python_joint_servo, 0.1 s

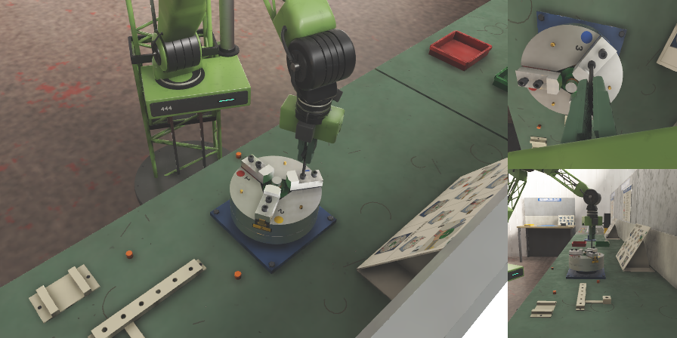R joints -14 26 98 0 56 -128, 788 180 186, 0 0 -100, 61 79 0, 5. Torso joints 567. Base. Camera 1393 -103 838, -67 19 -72, 25 97 2
arm.servo_j([-0.243, 0.452, 1.715, -0.003, 0.975, -2.242])
arm.gripper.move(0.005)
torso.move(0.567)
base.move(0.000, 0.000, 0.000)

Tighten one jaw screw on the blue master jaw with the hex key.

arm.servo_j([-0.242, 0.451, 1.718, -0.002, 0.975, -1.877])
arm.gripper.move(0.000)
